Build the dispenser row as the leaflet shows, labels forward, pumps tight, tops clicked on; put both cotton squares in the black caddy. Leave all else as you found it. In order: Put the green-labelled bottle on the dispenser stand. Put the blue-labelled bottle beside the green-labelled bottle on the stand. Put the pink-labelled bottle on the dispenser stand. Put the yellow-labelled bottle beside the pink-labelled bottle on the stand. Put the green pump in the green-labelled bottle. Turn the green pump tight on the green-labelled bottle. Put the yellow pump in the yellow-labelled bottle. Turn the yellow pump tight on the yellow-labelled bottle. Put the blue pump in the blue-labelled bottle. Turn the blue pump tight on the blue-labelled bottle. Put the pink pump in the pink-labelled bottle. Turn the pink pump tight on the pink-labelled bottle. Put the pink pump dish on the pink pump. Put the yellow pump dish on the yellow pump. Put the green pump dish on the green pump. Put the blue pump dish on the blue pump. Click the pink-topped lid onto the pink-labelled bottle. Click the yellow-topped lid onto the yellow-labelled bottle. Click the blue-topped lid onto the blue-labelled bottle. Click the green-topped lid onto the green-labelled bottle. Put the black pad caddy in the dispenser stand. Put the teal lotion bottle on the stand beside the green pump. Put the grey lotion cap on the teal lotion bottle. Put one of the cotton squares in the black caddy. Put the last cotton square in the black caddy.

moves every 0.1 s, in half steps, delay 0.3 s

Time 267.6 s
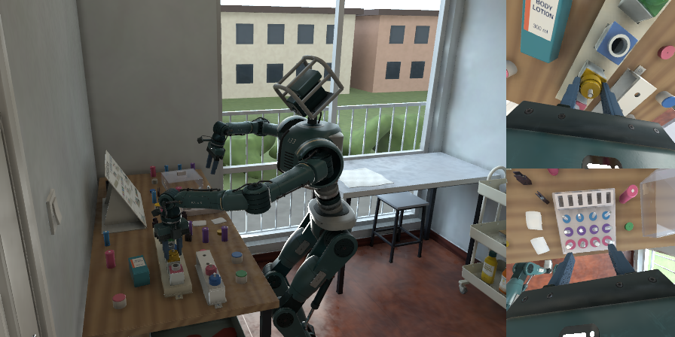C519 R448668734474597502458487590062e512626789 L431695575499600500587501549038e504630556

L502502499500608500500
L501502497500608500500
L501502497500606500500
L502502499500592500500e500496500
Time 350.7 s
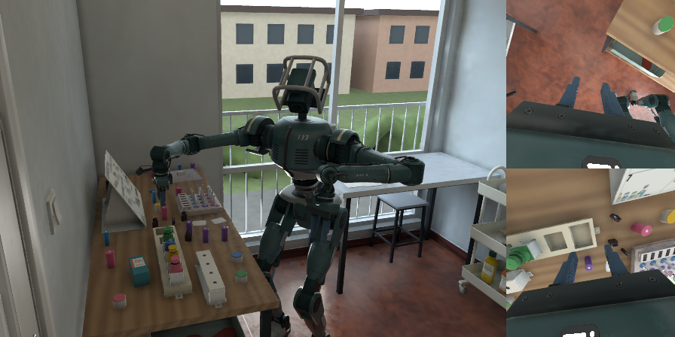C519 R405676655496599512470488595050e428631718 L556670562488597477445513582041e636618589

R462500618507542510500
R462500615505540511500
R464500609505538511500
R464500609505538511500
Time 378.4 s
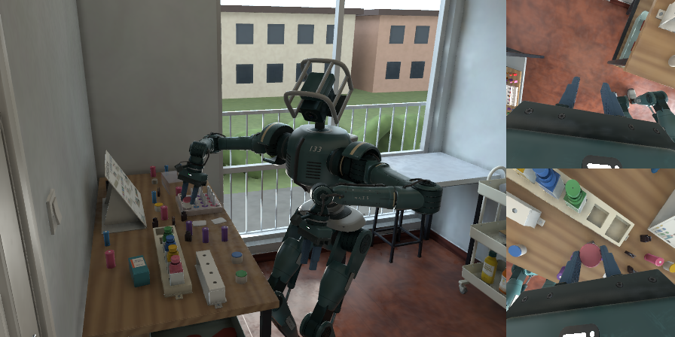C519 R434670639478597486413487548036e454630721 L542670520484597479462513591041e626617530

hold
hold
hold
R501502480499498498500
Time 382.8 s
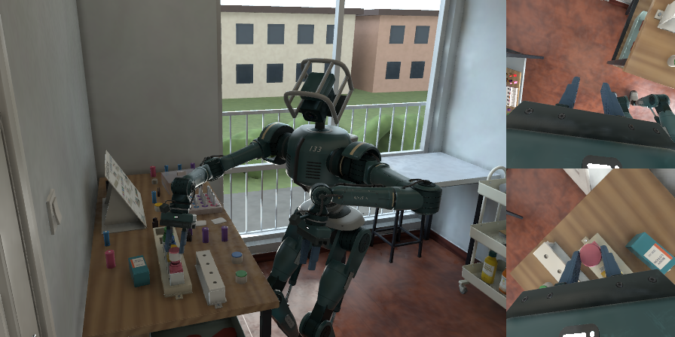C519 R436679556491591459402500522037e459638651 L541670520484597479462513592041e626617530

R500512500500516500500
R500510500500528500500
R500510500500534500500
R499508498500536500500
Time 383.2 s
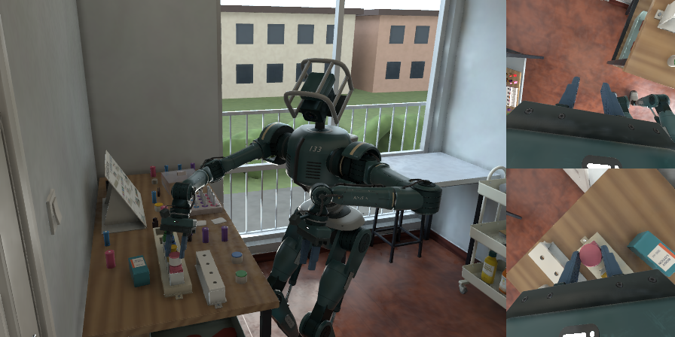C519 R436684556490591459403500524039e460640651 L541670520484597479462513592041e626617530

R500504500500536500500
R500506500499534498500
R500506500499522498500
hold
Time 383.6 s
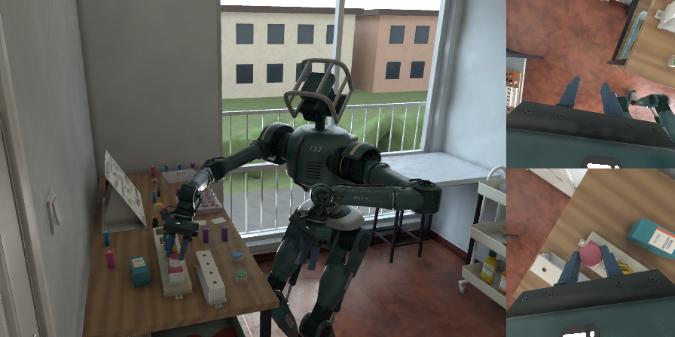C519 R436685556480591463412499547039e460640650 L541670520484596479462513592041e626617530

R500506500500500500500
hold
hold
R499512498
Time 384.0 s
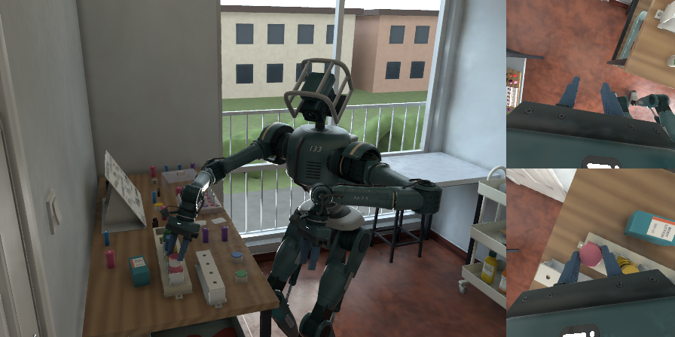C519 R436685556475591466419500558040e461640649 L541670520484596479462513592041e626617530

R498518497
R498522497
R498524497
hold
hold
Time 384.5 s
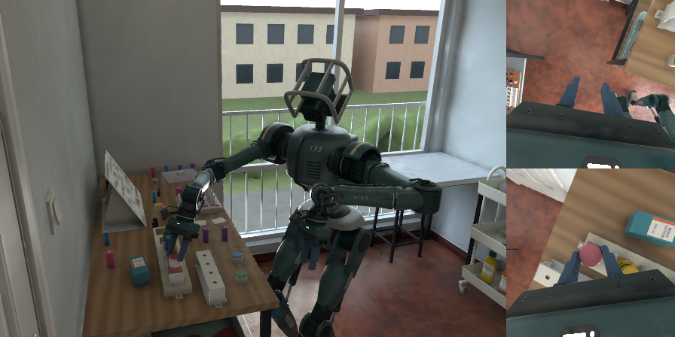C519 R436685556475590465419500558040e461641649 L542669520484596479462513592041e626617530

R499518498
R499512498
R500502500
R501494502
R501490502
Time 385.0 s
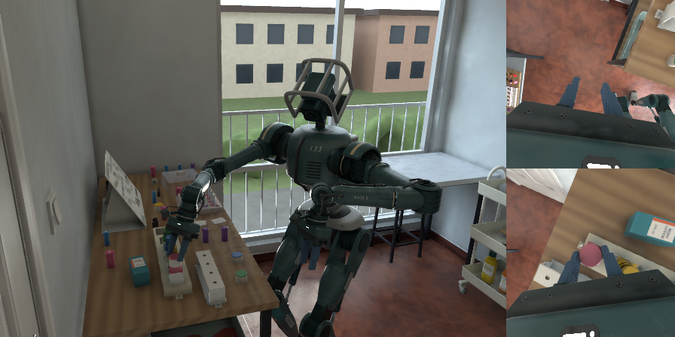C519 R436685556475590465419499558040e461641649 L542670520484596479462513592041e626617530

R503488501
R502492499
hold
hold
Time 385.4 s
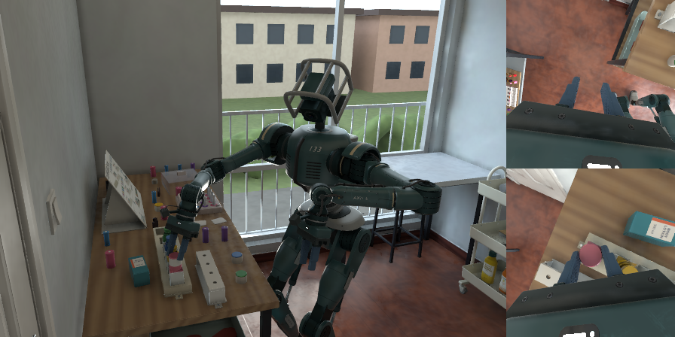C519 R436684556475591465419500558040e461640649 L541670520484597479462513592041e626618530

hold
hold
hold
R503498501
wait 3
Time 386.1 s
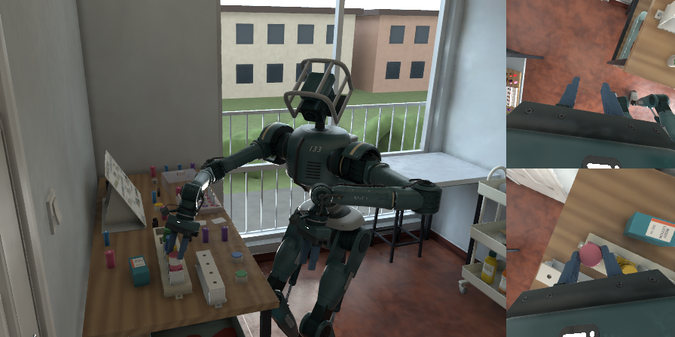C519 R436683556475590465419500558040e461640649 L541670520484597479462513592041e626617530

R503504501
R503508501
R503512501
R500510500
R500506500
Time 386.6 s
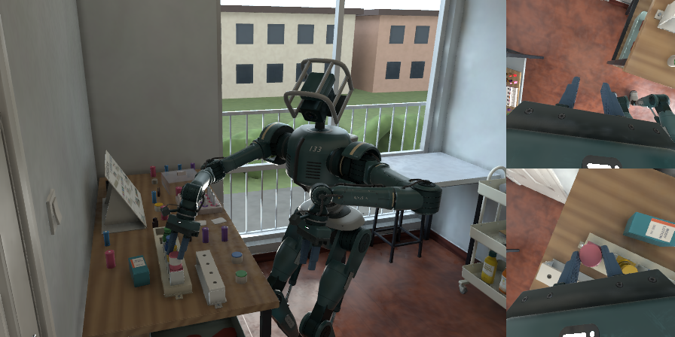C519 R436684556475590465419499558040e461640649 L541670520484597479462513592041e626617530

R501502502501500497511
hold
hold
hold
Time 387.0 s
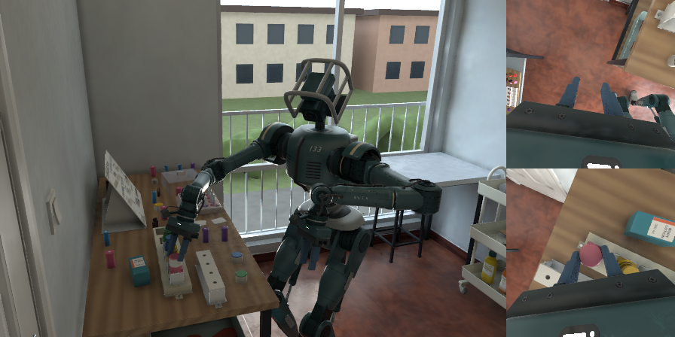C519 R436685556475590465419500558040e461641649 L541670520484596479462513592041e626617530

hold
hold
R499490498
R500478500
R498466508500504500500
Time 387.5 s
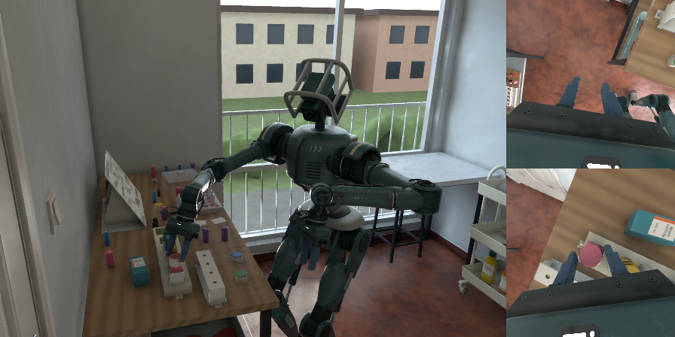C519 R436685556476591466419500558051e461641649 L541670520484597479462513592041e626617530

R492460524501508497509
R484470556502516492500
R474482586502526489500
R468496602501532487500
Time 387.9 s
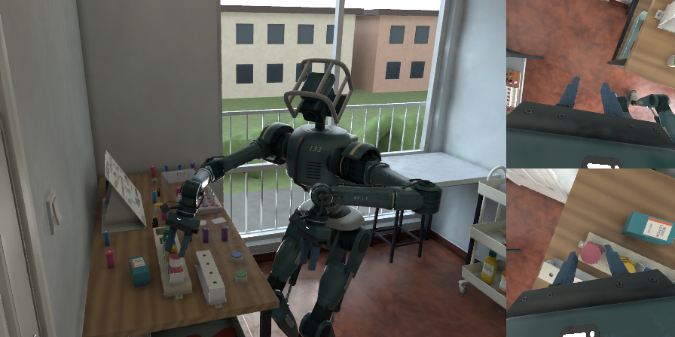C519 R436680557475591466420501560051e460639649 L541670520484597479462513592041e626617530

R467500607501534487500
R465504615503538486500
R464502621503538486500
R462504622503538486500
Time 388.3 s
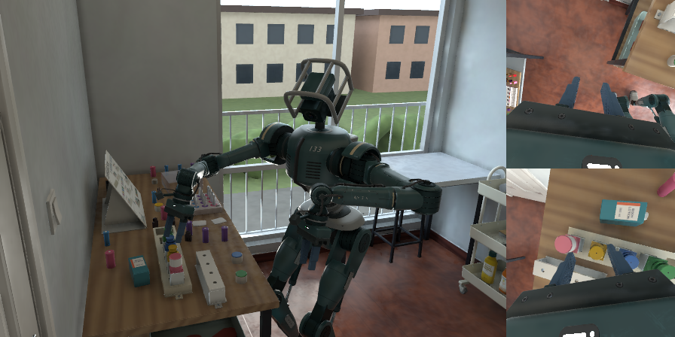C519 R431676573476593470431505572060e454639662 L541670520484597479462513592041e626617530

R464504621504540488500
R467502614505538490500
R467502612503536491500
R465502615503538491500
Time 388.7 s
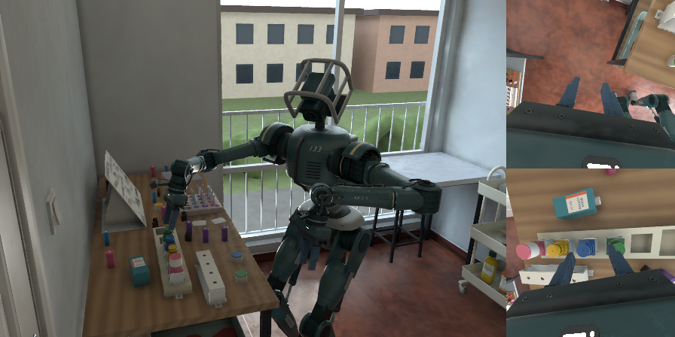C519 R422676601478595479458510590060e449640682 L541670520484597479462513592041e626617530

R465502615503538491500
R466500613503538493500
R466500610504536495500
R465502615506538494500
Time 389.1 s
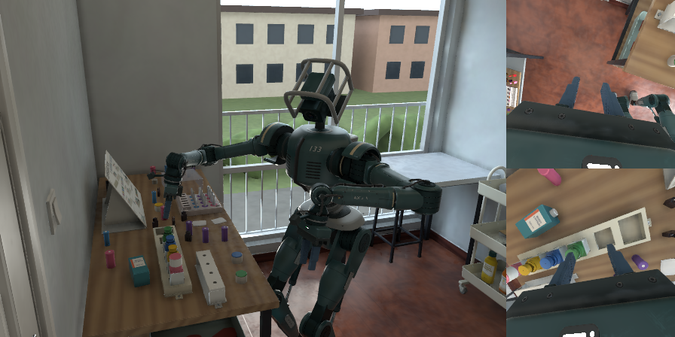C519 R415677626480597488486510598060e450639700 L541670520484597479462513592041e626617530

R466502617506540494500
R466504613504538495500
R467508607503536498500
R466520610506538498500
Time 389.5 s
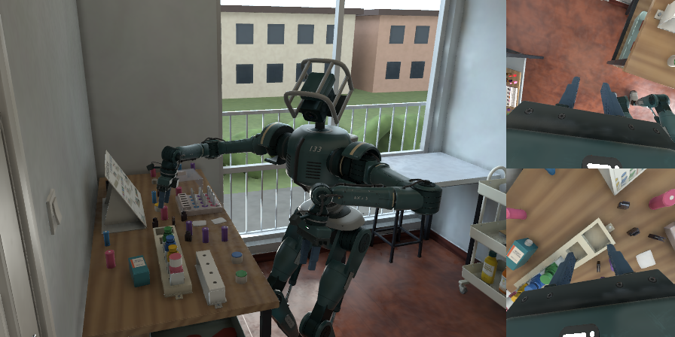C519 R407677651482598496515507599060e453636716 L541670520484597479462513592041e626617530

R466532610506540498500
R468540609504540500500
R468546609504540500500
R470546608506538501500
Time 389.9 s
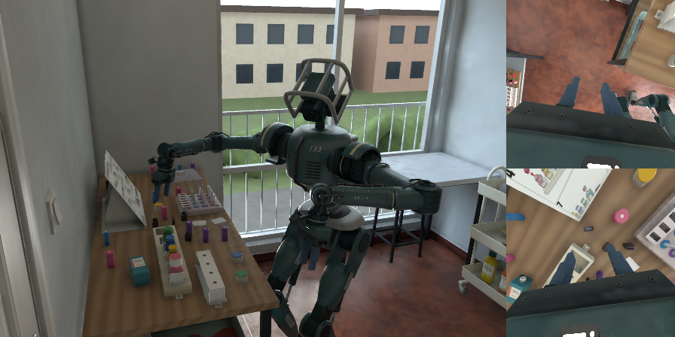C519 R401679672483599503539504592060e458632728 L541670520484597479462513592041e626617530

R470544601507536503500
R470542598507536503500
R471542595505536504500
R479532574504526502500
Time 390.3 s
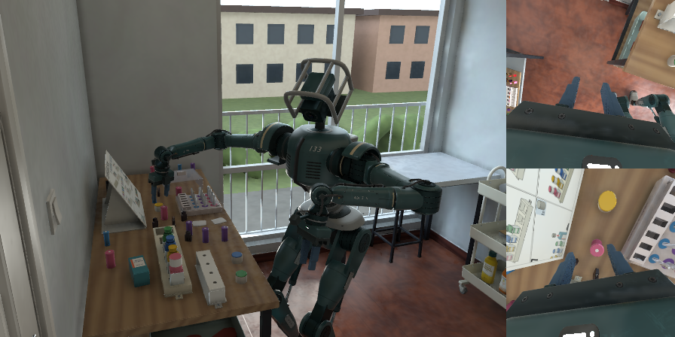C519 R393690699486598512567501574060e462629735 L541670520484597479462513592041e626617530

R487520546504516502500
R493510522
R497504507
hold
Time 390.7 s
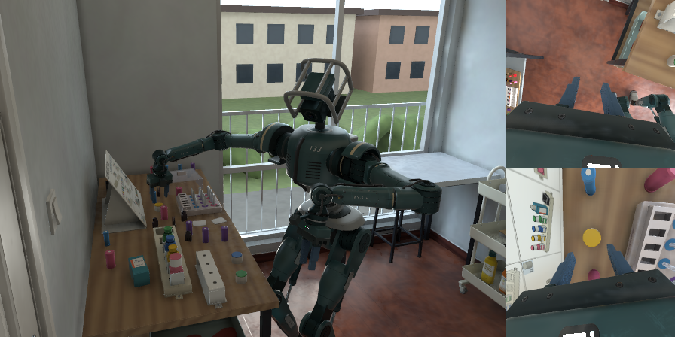C519 R388697717488598518582500557060e463630735 L541670520484596479462513592041e626617530

R500500500
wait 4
R500506500
R499516503
R499528506
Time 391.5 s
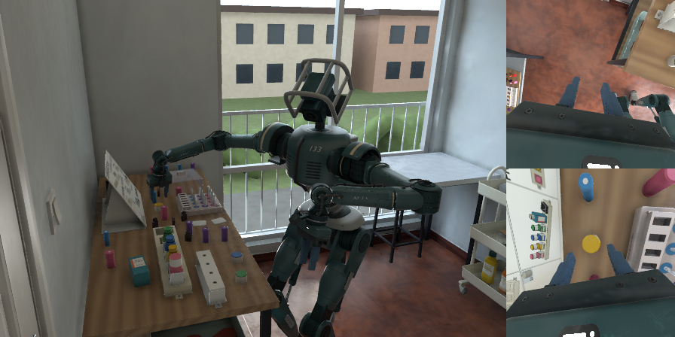C519 R387698719487597519583500556060e463631735 L541670520484597479462513592041e626617530

R497534507
R495536508
R497534507
R497532507
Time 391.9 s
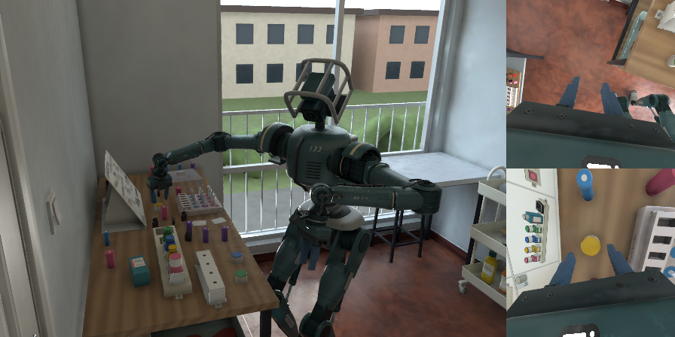C519 R387702719487597519583500556060e462632735 L541670520484597479462513592041e626617530

R496528505
R498522504
R498514504
R498506501
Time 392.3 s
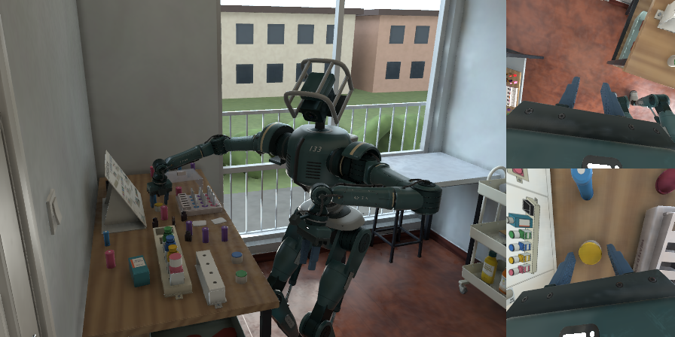C519 R386710721487597519583500556060e462635733 L541670520484597479462513592041e626617530

R500502500
hold
hold
hold
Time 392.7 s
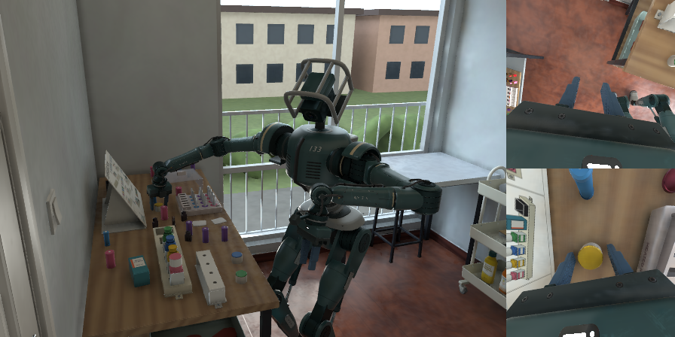C519 R386712721487597519583500556060e461637731 L541670520484597479462513592041e626617530

R500500500500500500465
hold
hold
hold
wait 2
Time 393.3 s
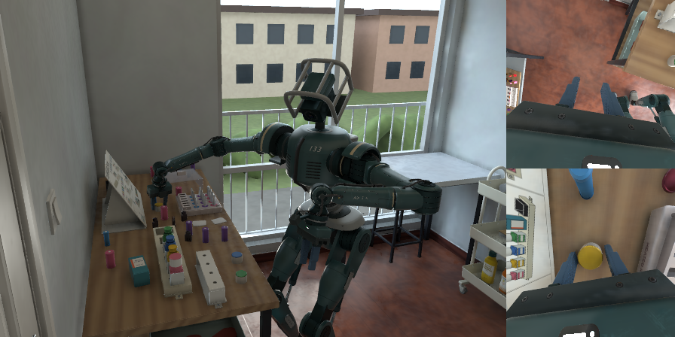C519 R386712721487597519583500556046e461637732 L541670520484597479462513592041e626617530

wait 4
R498500501
hold
hold
hold
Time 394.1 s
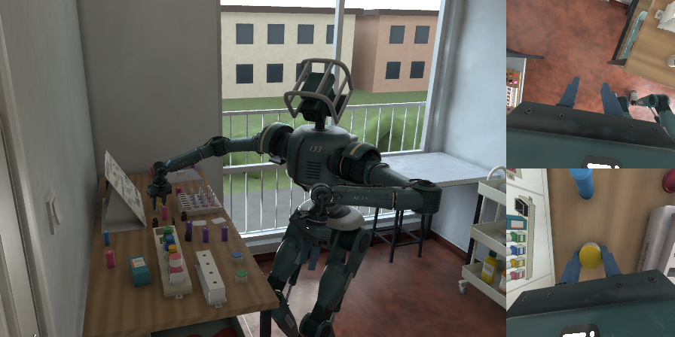C519 R386712721487597519583500556037e461637732 L541670520484597479462513592041e626617530

R500490500
R501476497499498498500
R505456485499492498500
R510440467498484497500
R518428443498470494500
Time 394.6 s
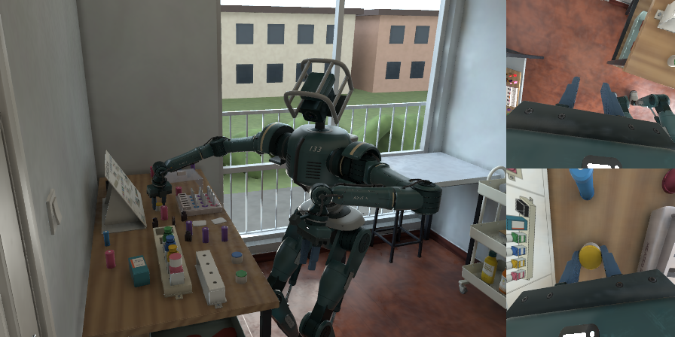C519 R385712721487597519583500556037e461636732 L541670520484597479462513592041e626617530

R525424424497458492500
R529424412496452491500
R529424409496450491500
R530426407497448492500
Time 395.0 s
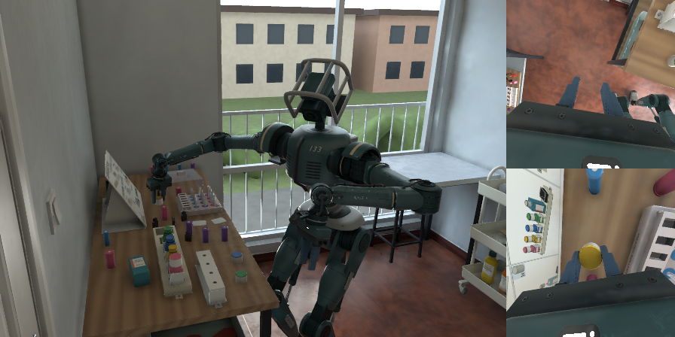C519 R388700714487598516575499566037e462632734 L541670520484597479462513592041e626617530

R530426407497448492500
R531432404496448493500
R533442400497448495500e477498465
R536462393497448495500e474502457
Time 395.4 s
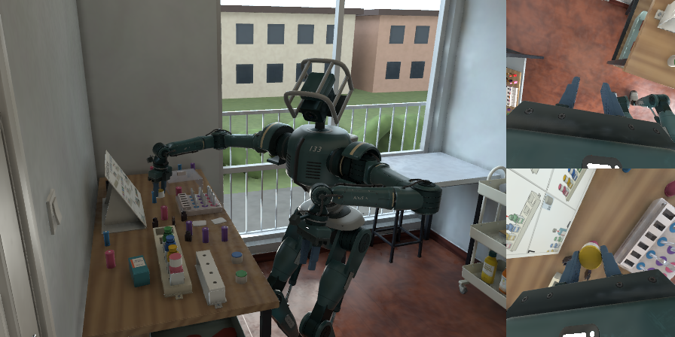C519 R394683695488599510545497589037e461629734 L541670520484597479462513592041e626617530

R537480388495448496500e473514448
R538496382496448498500
R537500381494448499500
R538500382494448499500
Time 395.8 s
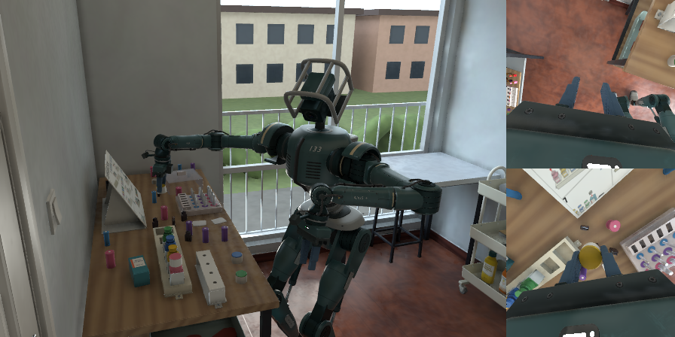C519 R401670673490599503507498600037e456630726 L541670520484597479462513592041e626618530

R540500381496448500500
R540500378495448503500
R540502381494448502500
R538506382493448504500
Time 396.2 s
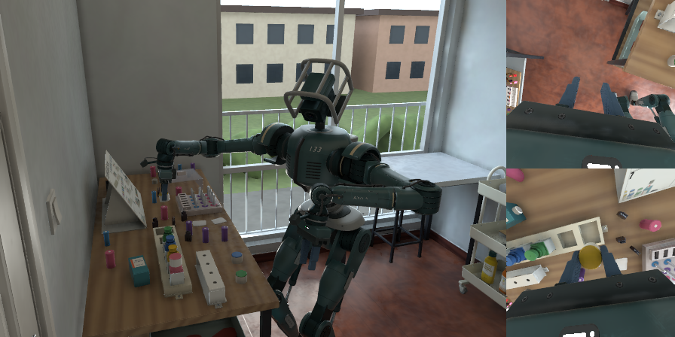C519 R410670647492600496467501594037e451634712 L541670520484597479462513592041e626618530

R536510383493450504500
R538512382493450504500
R539514384494450506500
R539514384494448509500
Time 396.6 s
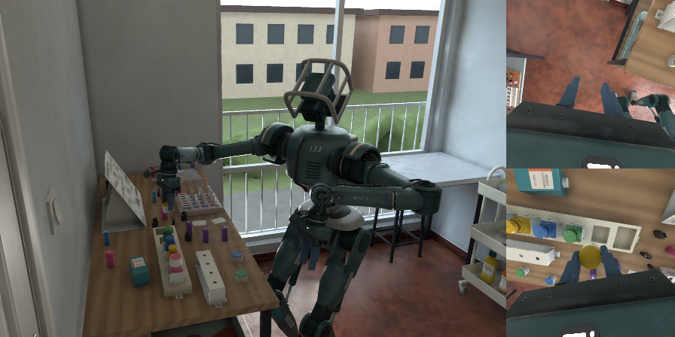C519 R419670621493599489433503574037e448637694 L541670520484597479462513592041e626618530

R535514389493452507500
R529512409493462507500
R521510434494472506500
R512506466498484504500
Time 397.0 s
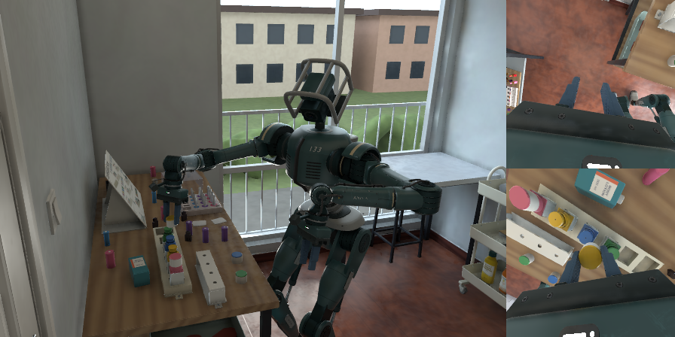C519 R427673596494598483410502543037e450637675 L541670520484597479462513592041e626618530

R504504488498494501500
R499504498
hold
hold
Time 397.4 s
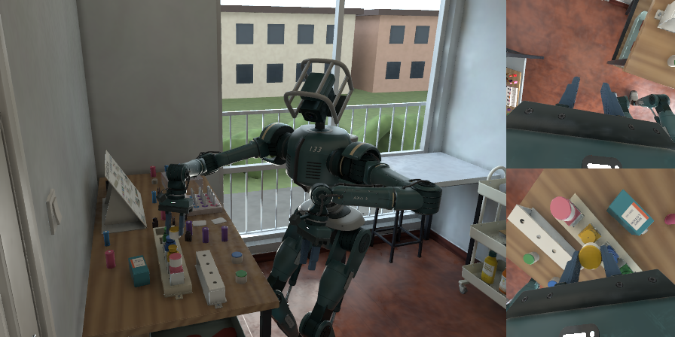C519 R432676581495598479402500522037e453637664 L541670520484597479462513592041e626618530

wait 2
R500504496
R498506489
R497508481
R495508474
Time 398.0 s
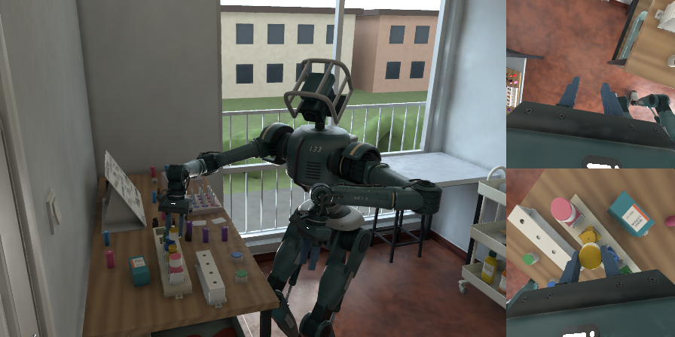C519 R432676580495597478402500522037e453638664 L541670520484597479462513592041e626618530

R496512476
R496516483
R497520492
R499522498
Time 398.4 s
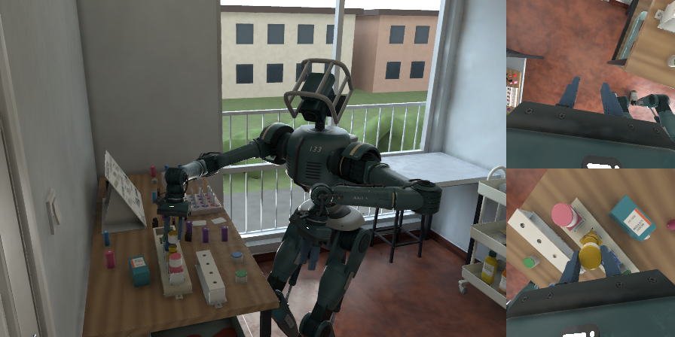C519 R431678577495597478402500522037e454637660 L541670520484597479462513592041e626618530

R500524500
R500524500
R500522500
R500516500500502500500
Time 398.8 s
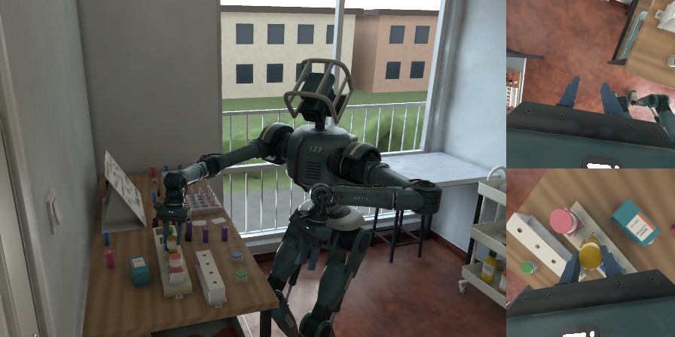C519 R431682575495597478402500522037e456638658 L541670520484597479462513592041e626618530

R500512500500514500500
R500508500500528500500
R500508500500536500500
R500504500500536500500
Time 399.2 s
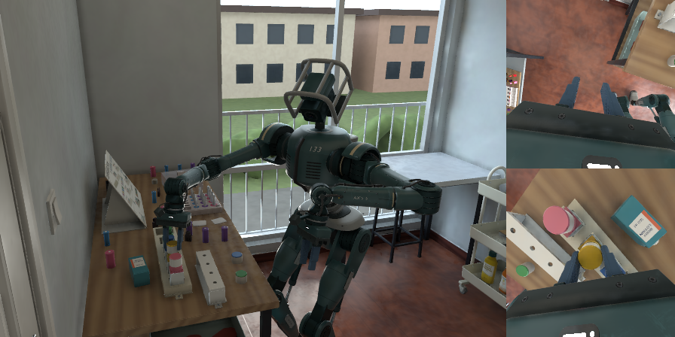C519 R431687575495597478403500522039e456640658 L541670520484597479462513592041e626618530

R500502500500534500500
R500504500500532500500
R500504500500520500500
hold
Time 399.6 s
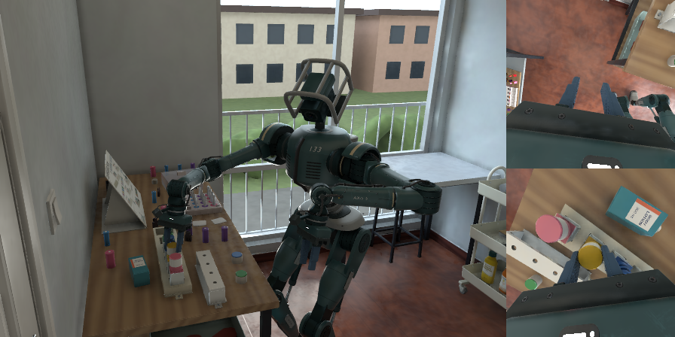C519 R431688575490597480411500545040e456641658 L541670520484597479462513592041e626618530

hold
R500508500
R500512500502500499500
R498518501
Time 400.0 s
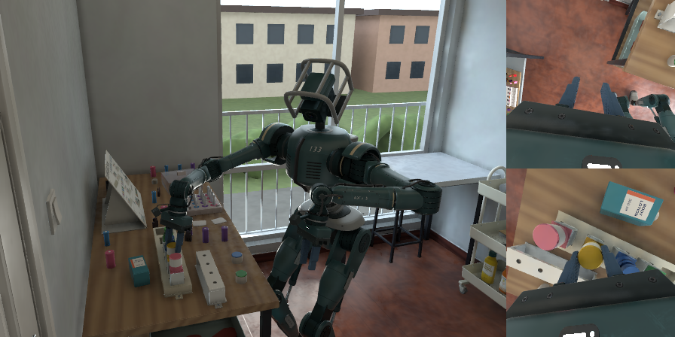C519 R431688574486597481419500558040e457642657 L541670520484596479462513592041e626618530

R498524501
R500526500
R500526500
hold
hold
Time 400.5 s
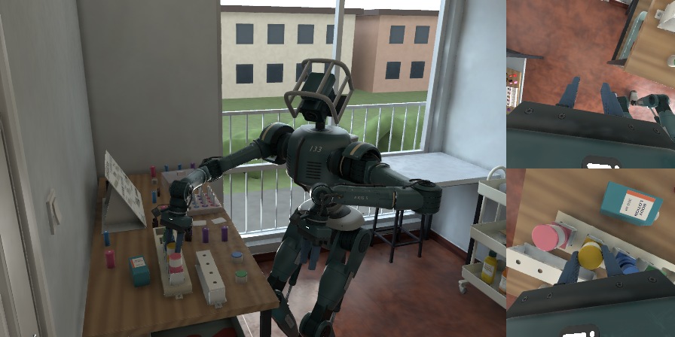C519 R431688574486597482419500558040e457642657 L542670520484596479462513592041e626618530

R500520500
R501514502
R501504502
R501494502
R501488502
R501486502
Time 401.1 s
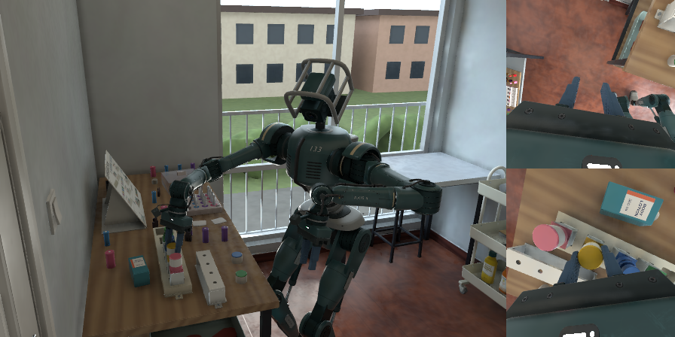C519 R431688574486597482419499558040e457642657 L542670520484596479462513592041e626618530

hold
hold
hold
R501504502
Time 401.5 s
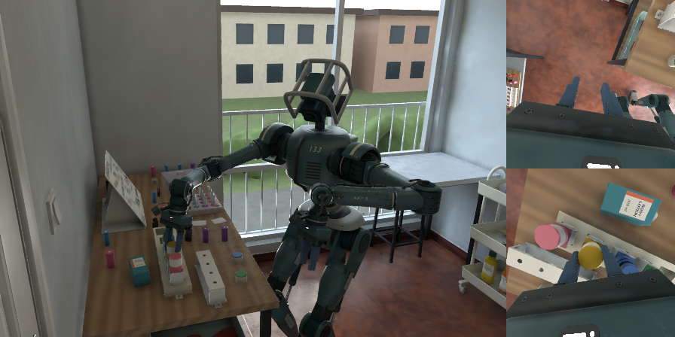C519 R431687574486597482419499558040e457641657 L541670520484597479462513592041e626618530

R501508502
R501510502
R500510500
hold
R501502502500500500510
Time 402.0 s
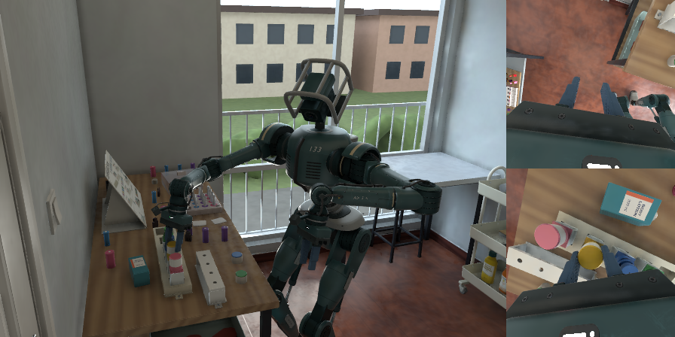C519 R431687575486597482419500558040e457641657 L541670520484597479462513592041e626618530

hold
hold
hold
hold
